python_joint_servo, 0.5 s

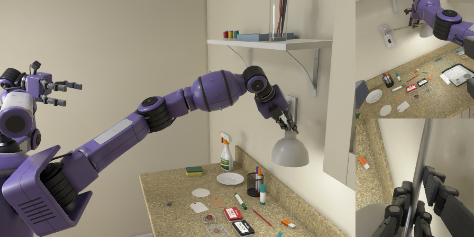R joints 122 41 99 46 97 71 -88, 694 -653 1380, 58 -32 -75, 24 -81 53, 12. L joints 81 52 16 135 -83 86 30, 351 45 1527, 43 -88 -21, -90 -43 -5, 128. Torso joints 518. Camera -433 -914 1727, 81 52 -27, 53 -85 -5
right.servo_j([2.135, 0.707, 1.733, 0.798, 1.694, 1.231, -1.533])
right.gripper.move(0.012)
left.servo_j([1.417, 0.910, 0.283, 2.348, -1.441, 1.499, 0.528])
left.gripper.move(0.128)
torso.move(0.518)

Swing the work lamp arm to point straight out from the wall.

right.servo_j([2.161, 0.571, 1.718, 0.983, 1.679, 1.233, -1.437])
right.gripper.move(0.009)
left.servo_j([1.417, 0.910, 0.284, 2.346, -1.441, 1.500, 0.526])
